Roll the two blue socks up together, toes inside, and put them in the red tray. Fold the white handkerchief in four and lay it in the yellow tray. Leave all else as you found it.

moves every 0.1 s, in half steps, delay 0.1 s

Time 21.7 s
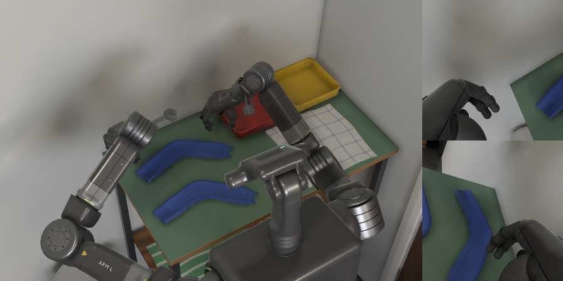C549 R508865580500600500400500510040t515519624i524575626m506574625r490540567l479539559e578860537 L448841535501600500560500420040t515481624i524425626m506426625r490460567l479461559e422824454

R501506498t500509499i499496499m500494499r500500498l500500499 L514540533499492502500t500492499i500504499m500505499r500500498
R501506498t500503500i500499500m500499500r500500499l500499500 L514540533501492502500t500497500i500501500m501501500r500500499
R501506496t500506499i500496499m500497499 L513538535502492501500t500494499i500504499m500503499
R499506496t500498500i500501500m500502500r500500501l500500501 L511538534502492501500t500501500i500499500m500499500
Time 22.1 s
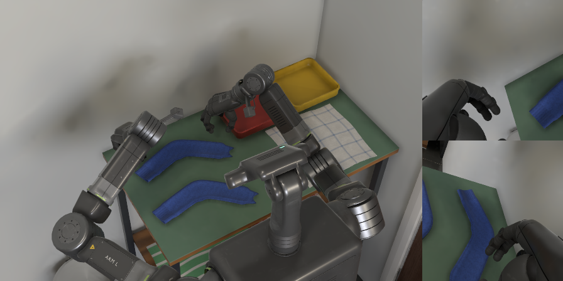C549 R508867579500600500400500509032t515524624i523570625m506570625r490540565l479539559e578861536 L451850543500600500564500423032t515477624i524429625m506429625r490460566l479461559e427827460

R499506498 L512538532502492501500
R499506496 L514540533500492500500
R501506496 L513540535500492500500
R501506496 L512536532502492501500e527508524
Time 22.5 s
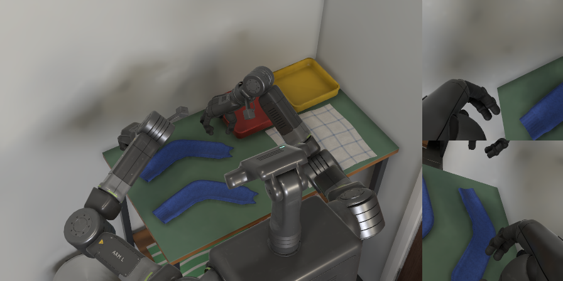C549 R508869579500600500400500509034t515522624i523571625m506572625r490540566l478539560e579862535 L454860551500600500569500428034t515477624i524429625m506429625r490460566l479461559e433831466

R501506498 L512536530502492501500
R499504498 L509530527502494501500
R499502496 L509526521500496500500
R499502496 L505518514500496500500
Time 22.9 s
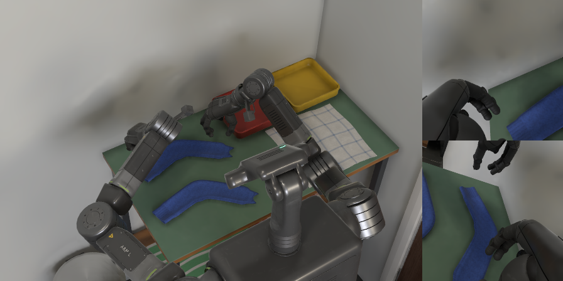C549 R508871579500600500400500509035t515522624i523571625m506572625r490540566l478539560e579863535 L456868558500600500573500431034t515478624i524429625m506429625r490460566l479461559e439833471

L504510509
L503504505502498501500
hold
hold
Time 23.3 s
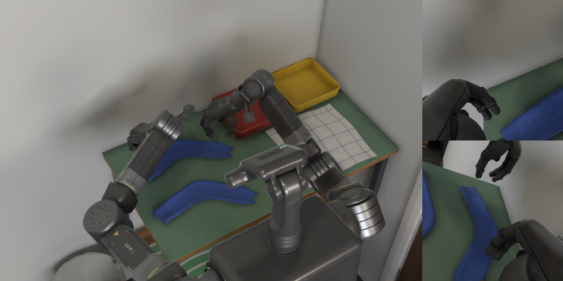C549 R508871579500600500400500509035t515522624i523571625m506572625r490540566l478539560e579863534 L457871561500600500574500433034t515478624i524429625m506429625r490460566l479461559e442834473

hold
hold
L499496496
L497494495
hold
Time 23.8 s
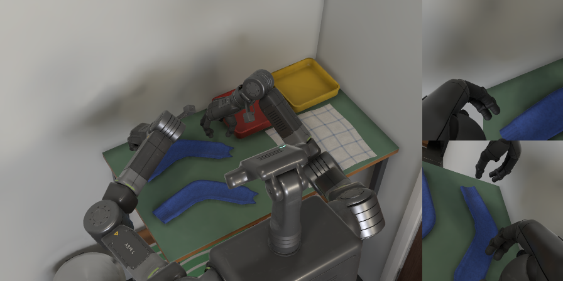C549 R508871579500600500400500509035t515522624i523571625m506572625r490540566l478539560e579863534 L457871561499600500574501433034t515478624i524429625m506429625r490460566l479461559e442834473

hold
hold
R501508498 L501510498
R500522500 L502524499
R500542500501500502500 L502544501
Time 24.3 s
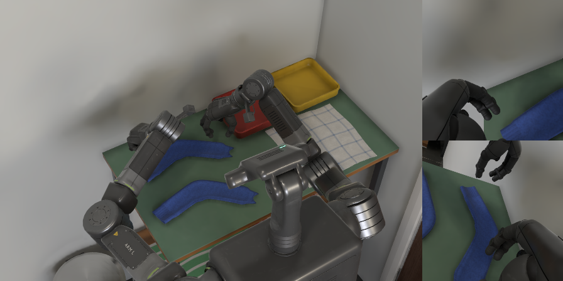C549 R508872579499600500400500509035t515522624i523571625m506572625r490540566l478539560e579864534 L457871561499600501574501433034t515478624i524429625m506429625r490460566l479461559e441835473

R499556502 L501558504502500501500
R501562502501502502500 L501564504
R499558502 L501560502501500502500e509522498
R500546500 L500548500
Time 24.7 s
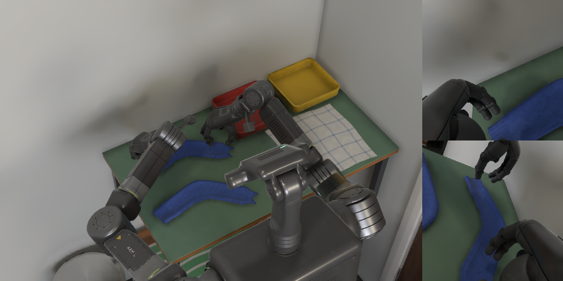C549 R508883580498600500400498509035t515522624i523571625m506572625r490540566l478539560e582868531 L457883562499600501574501433034t515478624i524429625m506429625r490460566l479461559e443841472

R501532498 L500534500
R501520498 L499520498
R499510498 L501510498
R499504498
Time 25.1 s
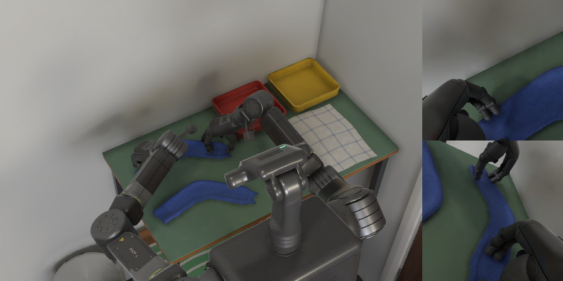C549 R508891580498600500400498510035t515522624i523571625m506572625r490540566l478539560e583871528 L457892562498600501574502433034t515478624i524429625m506429625r490460566l479461559e445844472

L501502498
Ri501501500
Rt500500501 Lt500502501
Rt500502501i500498501m500498501 Lt500499500i500502500m500502500
R499504498t500504500i500496500m500496500 L501502498t500496500i500504500m500504500
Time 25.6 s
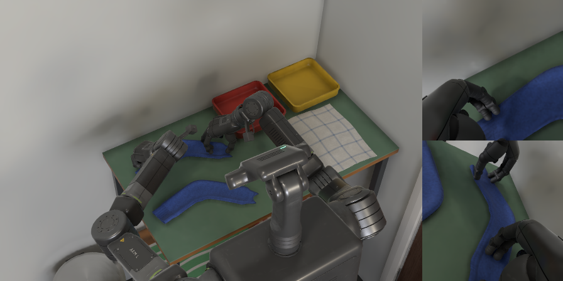C549 R508891580498600501401498510035t515522625i524571625m506572625r490540566l478539560e582871528 L457892563498600501574502433033t515477624i524429625m506429625r490460566l479461559e445844472

R497504497t500506500i500495500m500495500 L502502501
R496504499i500494500m500495500 Li500504500m500504500
R496504499t500505500i500495500m500495500 Lt501496500i500504500m500504500
R495504496t500506500i500495500m500495500 L499502498i500504500m500504500
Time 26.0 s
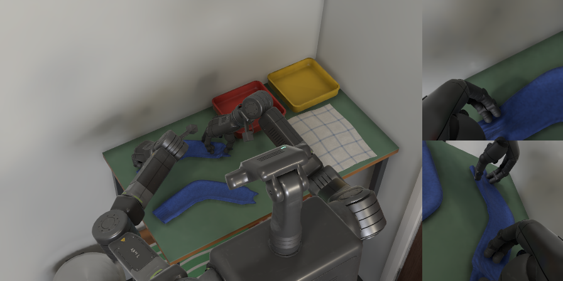C549 R507891580498600501401498510026t515525625i524566626m506566625r490540566l478539560e582871528 L458892563498600501574502433026t514474624i524433625m506433625r490460566l479461559e445844472

R493504496i500494500m500495500 Lt501496500i500504500m500504500
R490504497t500506500i500495500m500495500 Lt501496500i500504500m500504500
R490504497t500506500i500494500m500495500 L497502495i500504500m500504500
R490504497t500506500i500494500m500495500 Lt501496500i500504500m500504500
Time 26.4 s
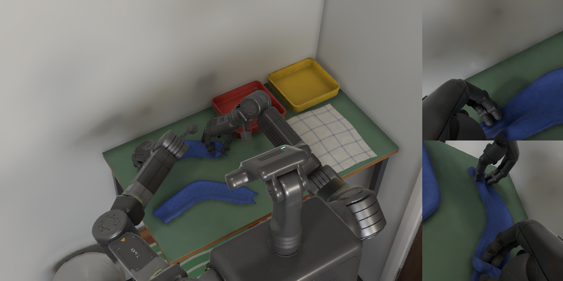C549 R506891580498600501401498510014t515530625i524559626m506560625r490540566l478539560e581871529 L458892563498600501574502433017t515471624i524438625m506438625r490460566l479461559e445844472

R490504497t500507499i500494500m500495500 Lt500496500i500505500m500504500
R492504498t501507499i500494500m500495500 L497502497t500496500i500505500m500504500
R492504498t501506499i500495499m500495500 Lt500496500i500505500m500504500
R492502498t500505500i500495499m500495500 Lt500496500i500505500m500504500
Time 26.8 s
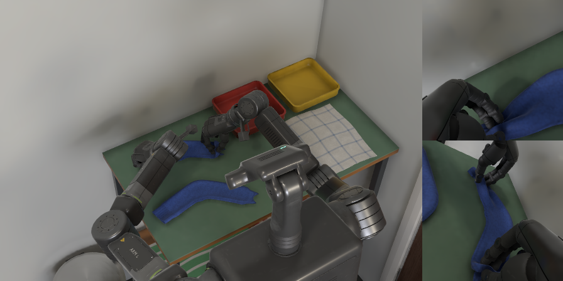C549 R504891581498600501401498510000t515537624i524551626m506553625r490540566l478539560e580870529 L457892563498600501574502433008t515467624i524444625m506443625r490460566l479461559e445844472

Rt500502500m500495500 Lt500496500i500505500m500504500
R497504497t500501500m500495500 L499502496t500496500i500505500m500505500
R499502498t502519494i497492497m499492496r500501498l501500499 L499500496499500498500t500495500i500506499m500505500
R501496496499500498500t504535484i494485493m498486491r500500497l501500497 L499496496t500495500m500505500
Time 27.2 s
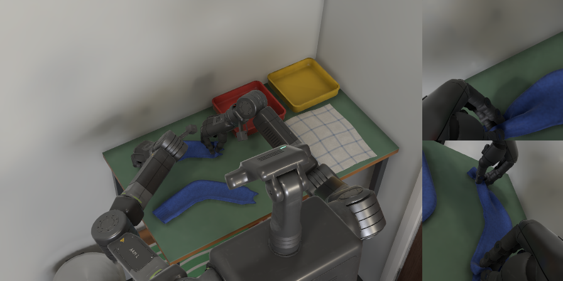C549 R503891581498600501401498510000t514535625i524548625m506549626r490540566l478539560e579870529 L457891563498600502574502433000t515463625i524449626m506448626r490460566l479461559e445844472

R502488494t507546474i492480489m498480486 L500486494t500494500m500505500
R505468489r500500497l501500497 L503468488t500489497i498506498m500505498
R509450484501500498500r500500497 L508450486t503472488i495513494m498513492r500499498l500500498
R515448467t507545474m497479486r500500497l500500498 L513448477498500499500t505458477i492520490m497520486r500500497
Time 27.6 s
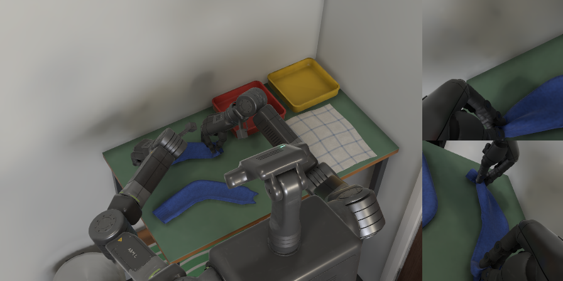C549 R504887579499600500400499510000t514538625i524547625m506550626r490540563l479539556e579870530 L458887561499600501574501433000t515463626i525451625m507450627r490460566l479461559e444843471

R522456450501502498500r500500497l500500498 L517456469t506455473i490521489m496522485r500500497l501500497
R530468429500504500500l500500498 L524468459499502498500i490520490r500500497
R536476416498506499500m497478486r500501497l500501498e533532470 L532476453i491520489r500500497l501499498e481496486
R539482411498506499500l500501498e532534465 L532482451500502500500r500500497l500500498
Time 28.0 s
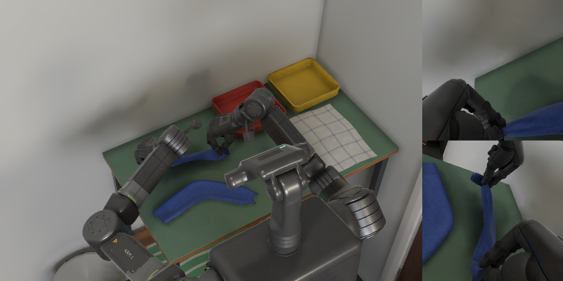C549 R509879568499600501401499512000t514538625i524548625m507550626r490540559l479539554e584871528 L462879554500600500574500433000t515461625i525452625m506452625r490460562l479461556e441841470

R537484417r500501498 L529482454500502500500r500500497l500500498
R528488435498502499500r500501498l500501499 L522488465498502499500l500500498
R518492457499502498500l500501499 L515492477r500499497l500499498
R508494477r500501499 Ll500499498
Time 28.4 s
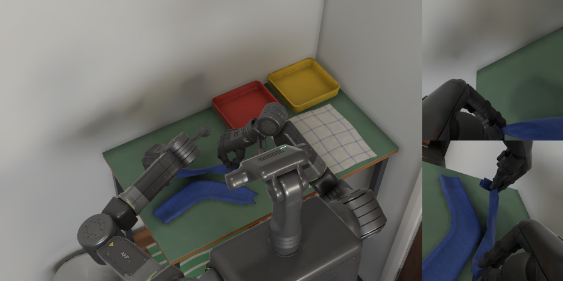C549 R517876552499600500401499515000t514538625i524548625m506550626r490541557l478541552e591878522 L468876546500600500573500431000t515461625i525452625m506452625r490460559l479460553e438840467

R502498492500500500500r500502499l500501499 L501498496
Lr500499499l500499499
hold
Lr499499499
Lr499499499
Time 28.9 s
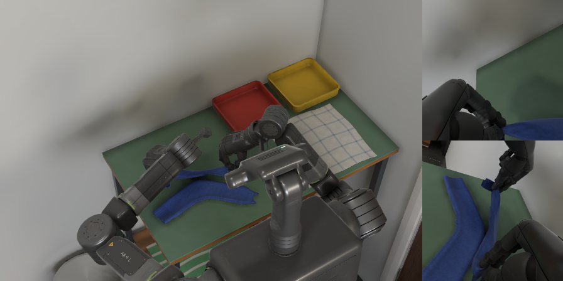C549 R517876551500600500401500515000t514538625i524548625m506550626r490543556l478542551e592878521 L469876545500600500573500432000t515461625i525452625m506452625r490458556l478458551e438841467

L501498498r499498499
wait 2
R505502489 L505504491
R510508480 L512510480
R517518467 L518518466
R524528457 L522526456
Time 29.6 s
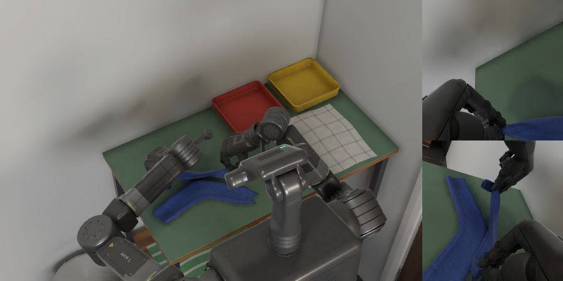C549 R519878548500600500401500515000t514538625i524548625m506550626r490543556l478542551e595880518 L470878543500600500573500431000t515461625i525452625m506452625r489457556l478458551e437843466

R525534453 L525534453
R525536455 L525536455502500501500
R520534464499500502500 L520534464e498520485
R516530473e526518459 L514530473501500502500e499514489
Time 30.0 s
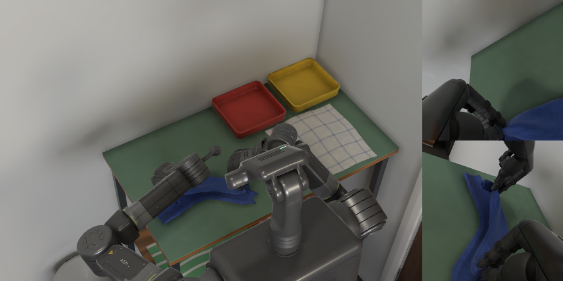C549 R523884540500600500401500515000t514538625i524548625m506550626r490543556l478542551e601884511 L475884534500600500573500432000t515461625i525452625m506452625r489457556l478458551e437848462

R509522482499500502500 L509522482e500512494
R505514489499500502500 L506514487
R502506494 L504506495
hold
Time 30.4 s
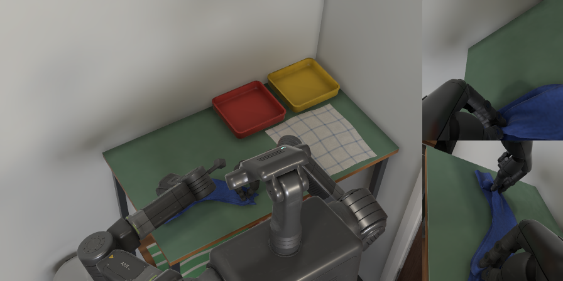C549 R526890536498600500401498515000t514538625i524548625m506550626r490543556l478542551e605887505 L477890530499600501573502432000t515461625i525452625m506452625r489457556l478458551e437850461

L501500498
R501498498 L501498498502500501500
hold
R501498498502500501500 L499498498
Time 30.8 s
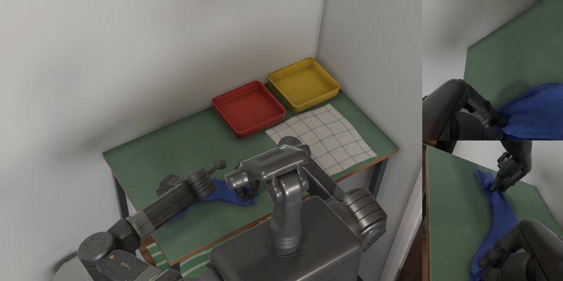C549 R526890535498600500401498515000t514538625i524548625m506550626r490543556l478542551e606887504 L478890530499600501573502432000t515461625i525452625m506452625r489457556l478458551e437851461

hold
hold
Rm497479486r499500500 L501498498t507457475m498520487
Rt504531485i496490495m499489492r499499502l500499501 Lt504470484i495511494m499511492r500501502l500500501
R501498498t501501497i500511500m500511498r500498506l501498505 Lt502496496i500491501m500492498r500501504l501503503
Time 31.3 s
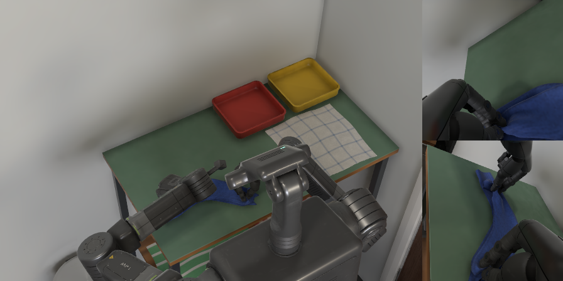C549 R526890536498600501401498515000t514538625i524548625m506550626r490543556l478542551e606887504 L477890530498600502573502432000t515461625i525452625m506452625r489457556l478458551e437851461

Rt501479500i500526501m501521500l501498506 Lt501515500i500478502m501481500r501503507l501502507
Rt502474500i498528500m502524500r500499508l501498507 Lt501520501i500479500m501478501r500502507
Ri499521500m502520501r500499505 Lt499520502i499484499m501483501r500501505l500500504
Rt500491500i499508499m501509500 Lt499508500i499494499m500493500
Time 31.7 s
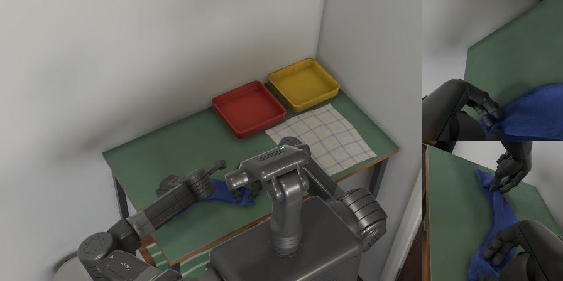C549 R526890536498600501401498515030t515524624i525570626m505569625r490541562l479539557e606887504 L478890530498600502573502432021t516470624i525434627m506435625r490460563l479461557e437851461

Rt500499500i500501500r500500501 Lt500501500i500499500m500499500r500500502l500500501
Li500501500
Lm500501500
hold
R501498498
R503498497
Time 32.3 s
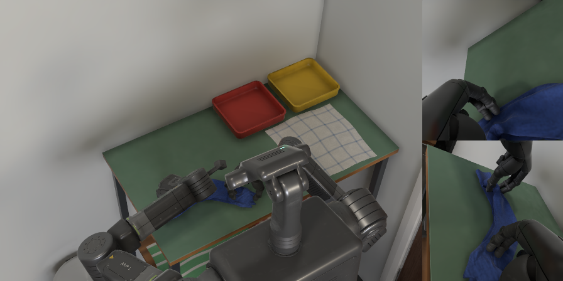C549 R526890536498600501401498515046t515516624i524577625m506578625r490540566l479539559e606887504 L478890530498600502573502432034t515478625i524429625m506428625r490460566l478461559e437851461

R505496497
hold
R502498499
R503496497 L501496498
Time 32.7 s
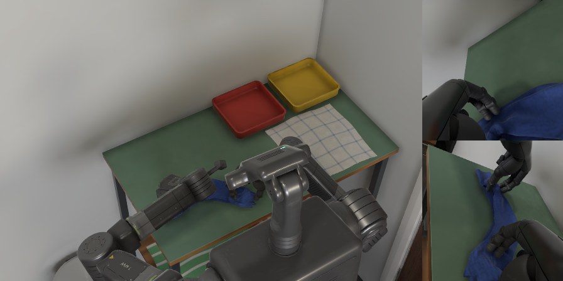C549 R527890535498600501401498515046t515516624i524577625m506578625r490540566l479539559e607887504 L478890530498600502573502432034t515478625i524429625m506428625r490460566l478461559e437851461

R503490497 L501490498
R502484499 L499482498498502499500
R500474500499500498500 L497472497499506498500
R496468499499500496500 L493462496501516498500
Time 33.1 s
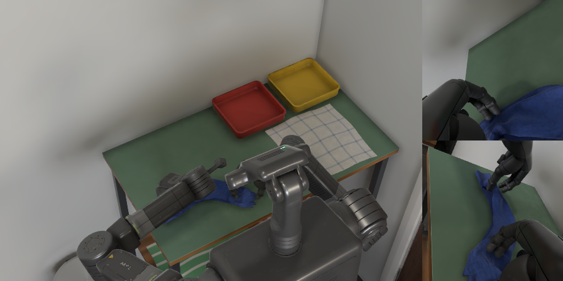C549 R527888535498600501401498515046t515516624i524577625m506578625r490540566l479539559e607886505 L477888530499600501572501431034t515478625i524429625m506428625r490460566l478461559e437850461

R490470499 L488458492506532500500
R487476503501502498500 L482458489510546501500
R482482503 L480460484512558501500e439466435
R482486503500504500500 L478460483514564502500
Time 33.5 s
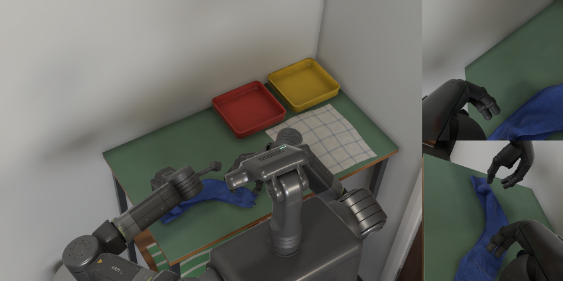C549 R525882536500600501401500516046t515516624i524577625m506578625r490540566l479539559e603884510 L475879529500600506551505414034t515478625i524429625m506428625r490460566l478461559e429846455

R482486505 L477460485514566502500
R482486505500502500500 L477460485514568502500
R482488503500502500500 L477462485514568502500
R484488504500504500500 L477462485514566502500
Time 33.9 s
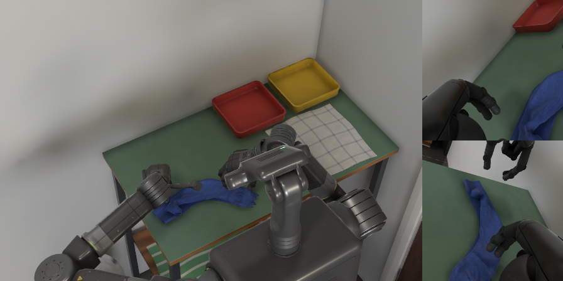C549 R521880538500600500402500518046t515516624i524577625m506578625r490540566l479539559e598884513 L470871526503599515504515401034t515478625i524429625m507428625r490460566l478461559e418839438

R484488506 L477464487512564501500
R486488505500502500500 L478466490513558499500
R489492503 L483472493511544499500
R493494502e500492508 L489480495508528500500
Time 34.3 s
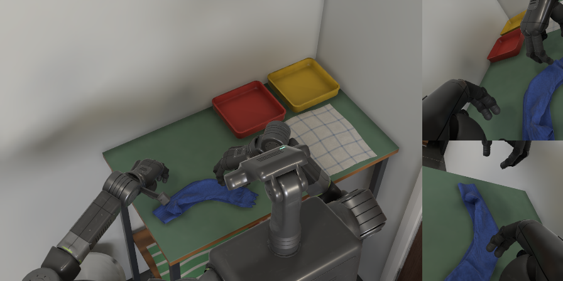C549 R518878539500600500402500520046t515516624i524577625m506578625r490540566l479539559e594882516 L465864524511597521461524411034t515478625i524429625m507428625r490460566l478461559e412832426

Re507492506 L497490497504514501500
hold
R502498499
hold
hold
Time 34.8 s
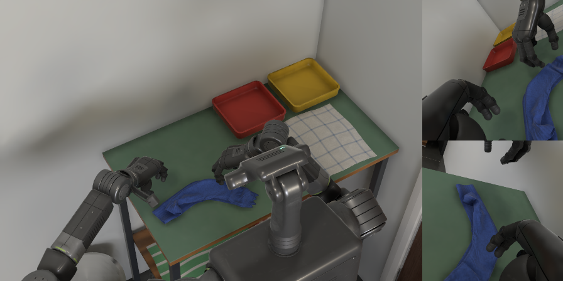C549 R517877539500600500402500520046t515516624i524577625m506578625r490540566l479539559e594881517 L464862524513597523453526416034t515478625i524429625m507428625r490460566l478461559e412831424

hold
hold
L503500497
hold
L502498499
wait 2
R500510500
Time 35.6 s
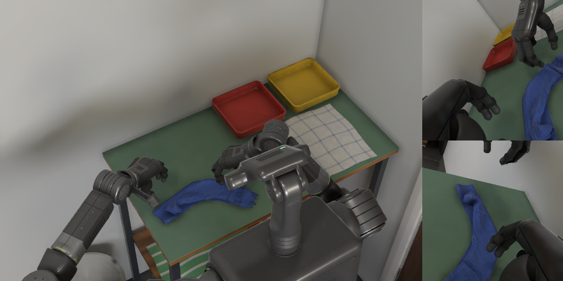C549 R517877539500600500402500520046t515516624i524577625m506578625r490540566l479539559e594881517 L465862524513597523453526416034t515478625i524429625m507428625r490460566l478461559e412831424

R498524499501500502500
R496540501
R494550500501500504500
R496548501
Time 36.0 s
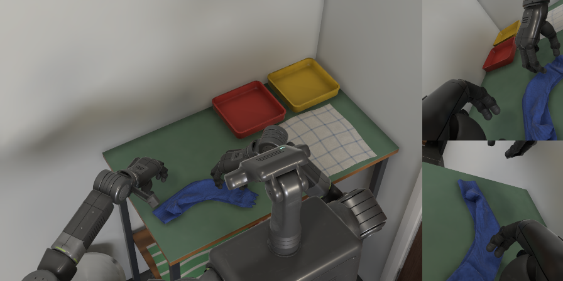C549 R516884539499600500402499520046t515516624i524577625m506578625r490540566l479539559e596883514 L465862524513597523453526416034t515478625i524429625m507428625r490460566l478461559e412831424

R498538499
R500524500
R500512500
R502506499
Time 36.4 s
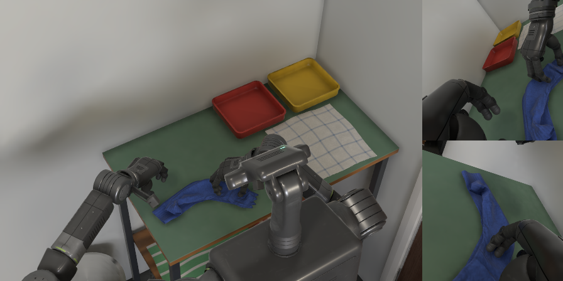C549 R515891540498600501402498520046t516516624i524577625m506577625r490540566l479539559e599885509 L465862524513597523453526416034t515478625i524429625m507428625r490460566l478461559e412831424

R502504499
Rt499500500
hold
Rt499503500i500497500m500498500
R501504498t499505500i500495500m500495500
R501502496i500495500
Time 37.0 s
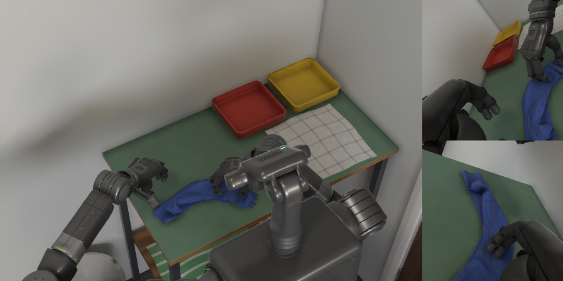C549 R515891540498600501402498520045t515516624i524576625m506576625r490540566l479539559e599885509 L465862524513597523453526416034t515478625i524429625m507428625r490460566l478461559e412831424

Ri500495500m500495500
Rt501504500i500495500m500495500
Rt501504500i500495500
Ri500495500m500496500
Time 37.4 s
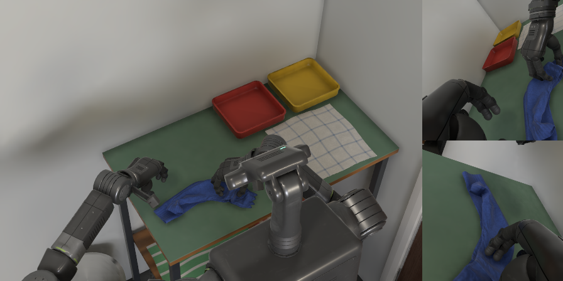C549 R515891539498600501402498520035t514520624i524570626m506570625r490540566l479539559e599885509 L465862524513597523453526416034t515478625i524429625m507428625r490460566l478461559e412831424

Rt500504500i500494500m500496500
Rt500504500i500494500m500496500
R502504501t500505500i500494500m500496500
Ri500494499m500496500
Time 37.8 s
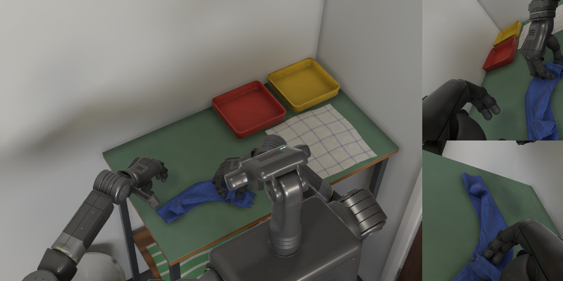C549 R515891539498600501402498520027t514523624i524563626m506565625r490540566l479539559e599885509 L465862524513597523453526416034t515478625i524429625m507428625r490460566l478461559e412831424

Rt500505500i500494499m500496500
Rt500505500i500494500m500496500
Rt500505500m500496500
Rt500506500i500495500m500496500
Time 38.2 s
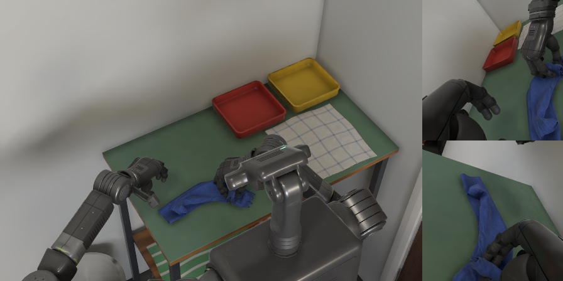C549 R515891540498600501402498520017t515526624i524557626m506560625r490540566l479539559e599885509 L465862524513597523453526416034t515478625i524429625m507428625r490460566l478461559e412831424

Rt500506500i500494500m500496501
Rt501506500i500494500m500496501
Rt501506500i499493499m500495500
Rt501507499m500494499
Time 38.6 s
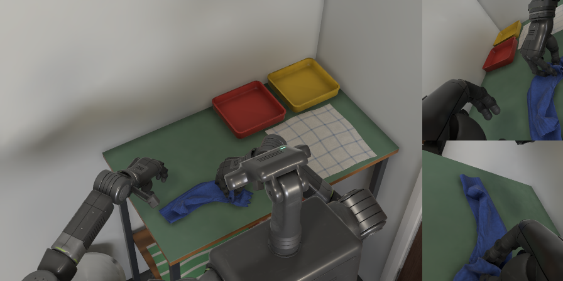C549 R515891540498600501402497520007t515531625i524551626m506555626r490540566l479539559e599885509 L465862524513597523453526416034t515478625i524429625m507428625r490460566l478461559e412831424

R502502501499500502500t500503500m500494500
R500496500501500504500m500494500
R498482499503500511500t500506499i499499500m500498499
R498466499505500520500t502523493i497491497m499492495r500500499l500500499
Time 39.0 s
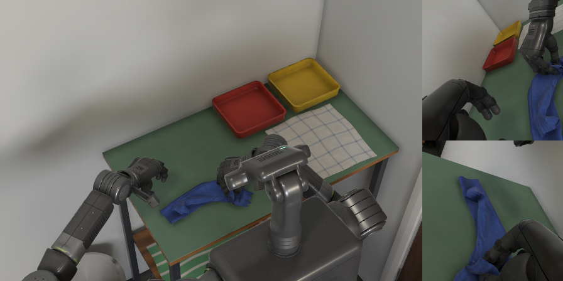C549 R515890540495600501402495520004t515530626i524549625m506550627r490540566l479539559e599886509 L465862524513597523453526416034t515478625i524429625m507428625r490460566l478461559e412831424

R496452501504500530500t504538483i494483492m498485489r500500497l501500497
R489444501507500535500t507545475i492478489m497479486
R485450500508500538500r500500497l501501497e502516469
R483458502508500538500t507544476m497478486r500500497l501500497e500518463
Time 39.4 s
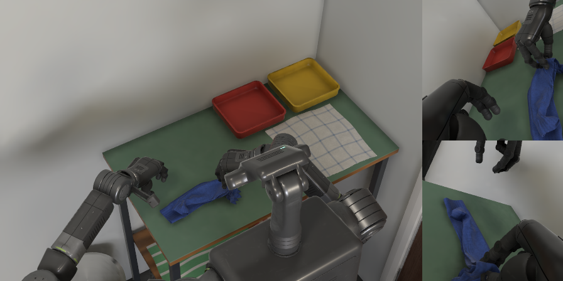C549 R512880540473596506406473519000t515535625i525548625m507551626r490540563l479539557e601887506 L465862524513597523453526416034t515478625i524429625m507428625r490460566l478461559e412831424

R483468502507500535500t507544475i491479489l500500498e500518461
R484476504507500535500r500500497l500500498
R489494501507500535500t507544475m497477485l500500498
R496510501507500535500r500501497l500501498
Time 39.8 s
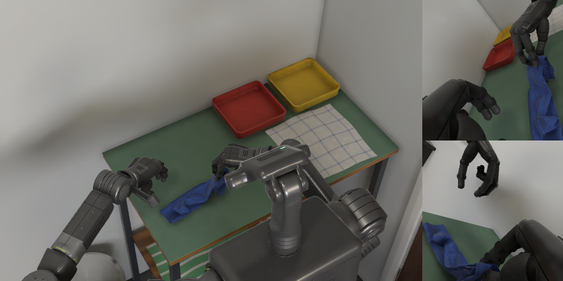C549 R507874541449585511416448517000t514535624i525549625m507552626r490540560l479539554e601891498 L465862524513597523453526416034t515478625i524429625m507428625r490460566l478461559e412831424

R505528497506500531500
R516542496505500526500l500501499
R524546494503502518500r500501499l500501499
R528546495502502509500
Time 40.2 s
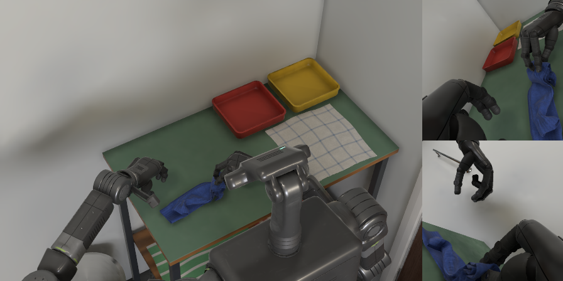C549 R508880541432572514429431515000t514536624i525548625m506552626r490541557l479540552e607893485 L465862524513597523453526416034t515478625i524429625m507428625r490460566l478461559e412831424

R533538495l500501499
R536530491r499501499
R540520490e528494473
R542510491r500501499
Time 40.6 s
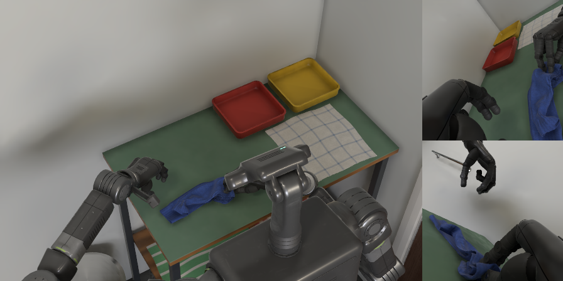C549 R516888540431571515431429515000t514536624i525548625m506552626r490542556l478542551e615892477 L465862524513597523453526416034t515478625i524429625m507428625r490460566l478461559e412831424

R533504493
R522502496
R511500499
hold
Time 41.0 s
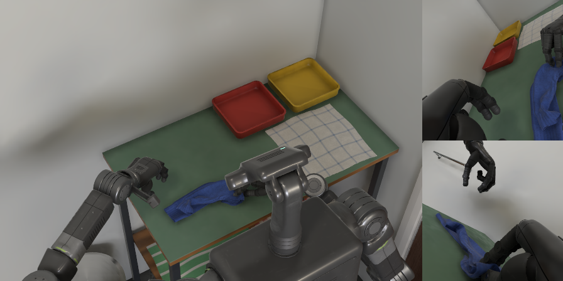C549 R522889538431571515431429515000t514536624i525548625m506552626r490543556l478542551e620891473 L465862524513597523453526416034t515478625i524429625m507428625r490460566l478461559e412831424

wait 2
R501500498
Rt506539480i493482491m498481487r499500501l500500501
Rt503518492i498499498m500498495r499500503l501499503
R504498499501500498500t501491499i501519501m500519499r500498508l501498507
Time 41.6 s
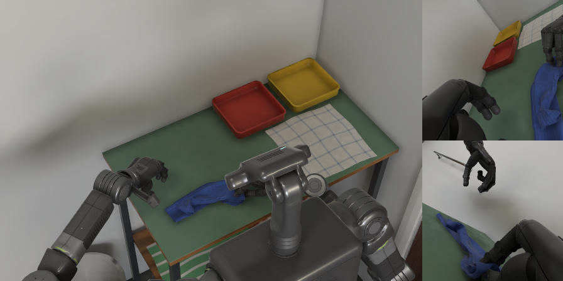C549 R522889538431571515431429515000t514536624i525549625m506552626r490543556l478542551e620891473 L465862524513597523453526416034t515478625i524429625m507428625r490460566l478461559e412831424

R506496500499500496500t501480500i500525500m500520499r500499506l500498505
R506496500t501475501i499521499m499523500r500499503
R506496500499500496500t500485501i498514499m500512500r500500502l500500502
R507498498500500494500t500489501i499505500m500505500r500500502
